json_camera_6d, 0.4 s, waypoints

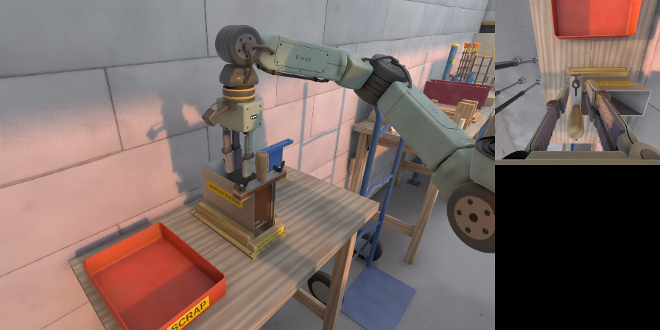R -16 1 624, 0 89 45, -70 -32 64, 30. Base. Camera 527, 0 -89 -45
{"arm": {"position": [-0.016, 0.001, 0.624], "rotation": [-0.715, 0.317, -0.623, -0.699, -0.320, 0.640], "gripper": 0.030}, "base": [0.000, 0.000, 0.000]}

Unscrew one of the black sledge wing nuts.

{"arm": {"position": [-0.014, 0.037, 0.642], "rotation": [-0.715, 0.316, -0.623, -0.699, -0.319, 0.640], "gripper": 0.030}, "base": [0.000, 0.000, 0.000]}
